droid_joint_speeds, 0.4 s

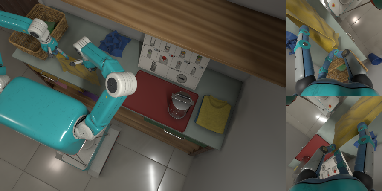R joints 145 55 -110 115 138 -72 69, 338 -120 292, 0 -1 -100, 100 -1 0, 0, tips 0 -3 124, 75 0 122, 0 4 127, -76 0 122. L joints 119 58 -78 116 -56 89 -97, 336 126 290, 0 0 -100, -100 0 0, 0, tips 0 2 122, 79 0 121, 0 -6 123, -75 0 122. Torso joints 381. Base. Camera -44 -583 1330, 31 14 -94, 40 -92 0

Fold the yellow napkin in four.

[-0.18, -0.08, -0.07, -0.06, -0.15, 0.13, -0.04, 1.00, 0.000, 0.000, 0.000, 0.000, 0.000, 0.000, 0.000, 0.000, 0.000, 0.000, 0.000, 0.000, -0.12, -0.05, -0.14, -0.06, -0.17, -0.12, -0.12, 1.00, 0.000, 0.000, 0.000, 0.000, 0.000, 0.000, 0.000, 0.000, 0.000, 0.000, 0.000, 0.000, -0.001, 0.000, 0.000, 0.000]
